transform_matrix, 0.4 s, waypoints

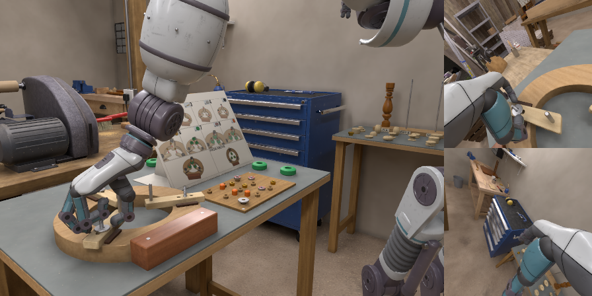R 599 53 573, 0 0 -100, 100 0 0, 119, tips 21 -14 152, 30 130 154, 6 130 155. L -253 868 52, 1 0 -100, 50 -86 0, 20, tips 25 -30 134, 26 -85 135, 9 -55 83. Base. Camera -887 663 373, 97 -5 -24, -5 -100 0
right matrix: -0.001 1.000 0.003 0.599 1.000 0.001 -0.001 0.053 -0.001 0.003 -1.000 0.573; gripper: 0.119; thumb: 0.021 -0.014 0.152; index: 0.030 0.130 0.154; middle: 0.006 0.130 0.155
left matrix: 0.863 0.505 0.005 -0.253 0.505 -0.863 0.004 0.868 0.006 0.000 -1.000 0.052; gripper: 0.020; thumb: 0.025 -0.030 0.134; index: 0.026 -0.085 0.135; middle: 0.009 -0.055 0.083
base: 0.000 0.000 0.000

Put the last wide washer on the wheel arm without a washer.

left matrix: 0.863 0.505 0.005 -0.252 0.505 -0.863 0.003 0.868 0.006 0.000 -1.000 0.056; gripper: 0.021; thumb: 0.024 -0.030 0.133; index: 0.026 -0.088 0.135; middle: 0.009 -0.054 0.092
